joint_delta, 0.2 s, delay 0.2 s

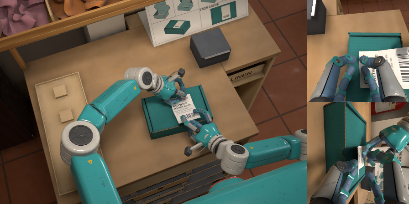R joints 32 20 -65 127 -21 -87 115, 412 -20 95, 88 25 -41, 45 -70 55, 28, tips 0 -8 124, 33 0 123, 0 33 123, -8 0 123. L joints 85 29 -90 68 -49 45 -104, 524 -28 85, -5 -65 -76, -75 -48 46, 17, tips 0 13 123, 14 0 123, 0 -17 124, -18 0 124. Torso joints 467. Base. Camera -1 225 1168, 43 -13 -89, -33 -94 -2

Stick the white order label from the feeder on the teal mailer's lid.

R499499499505500498498498t500502499i500500500m500500500r502500500 L506506500507497505507516i500500500m500484504r491500504 B500500500
